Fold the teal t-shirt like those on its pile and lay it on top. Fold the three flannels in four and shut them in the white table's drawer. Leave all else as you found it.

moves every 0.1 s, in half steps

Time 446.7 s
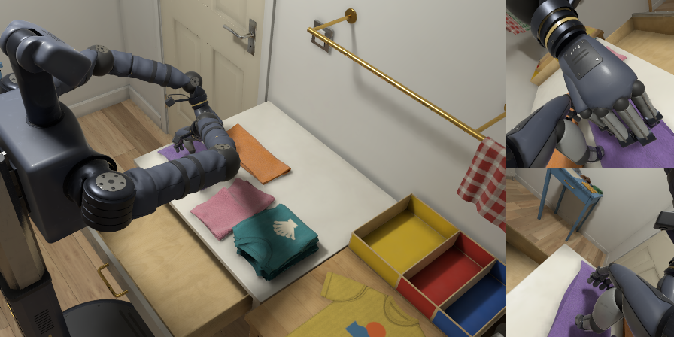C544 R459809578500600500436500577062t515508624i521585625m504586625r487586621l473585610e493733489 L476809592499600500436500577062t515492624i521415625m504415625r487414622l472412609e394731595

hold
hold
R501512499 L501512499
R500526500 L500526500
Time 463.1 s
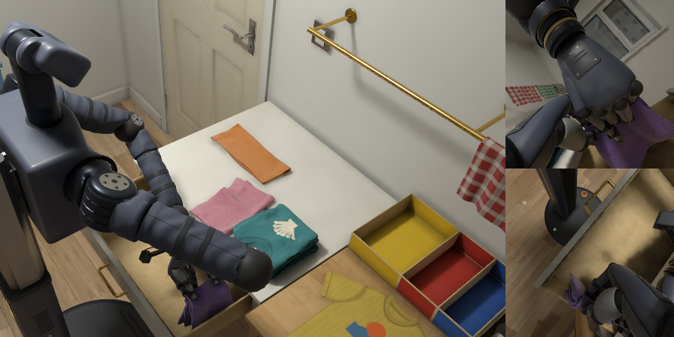C544 R474819446546569444456572553005t513528625i521547625m503548625r488546621l472589609e512733408 L491819460546570445456572554003t517465625i520446627m505448628r487453622l472451610e420762555

hold
hold
hold
hold
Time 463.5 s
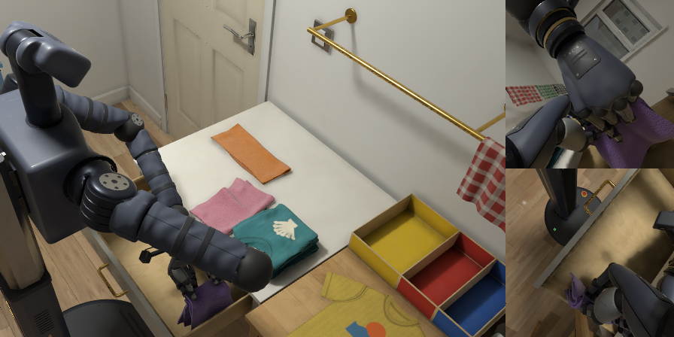C544 R474819446546569445456572553005t513528625i521547625m504549625r488546621l472589609e512733408 L491819460546570445456572554003t517465625i520446627m505448628r487453622l472451610e420762555

hold
R499512501 L499512501e493510495
R497524503 L497524503e489518491
R496526504 L496526504499498501500
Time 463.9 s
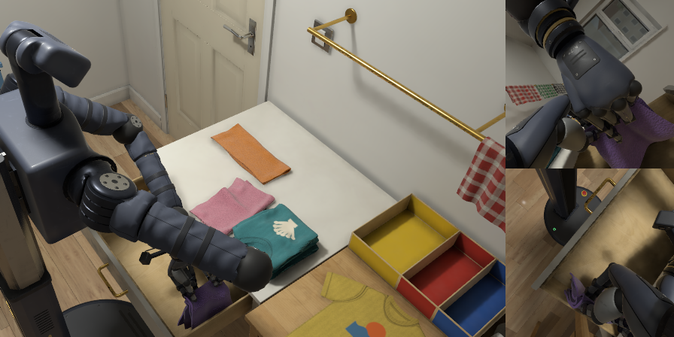C544 R474822446546569445456572554005t513528625i521547625m504549625r488546621l472589609e512734409 L491822460546570445456572554003t517465625i520446627m505448628r487453622l472451610e419764554

R493522504 L494520505
R493516507 L493516507
R490512509503500500500 L491514511
R488510514 L488510514501500501500
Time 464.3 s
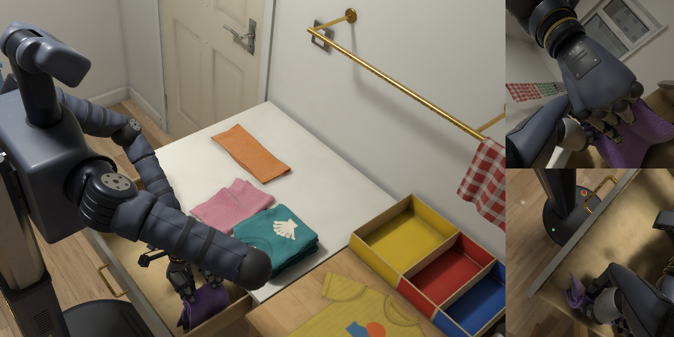C544 R472826448546570445456572554005t513528625i521547625m504549625r488546621l472589609e511738412 L489826462546570445455572553003t517465625i520446627m505448628r487453622l472451610e418765554

R487508515 L487508515
R485508516501500501500 L488508516
R485510516 L486510518
R484514518 L485514519501500501500
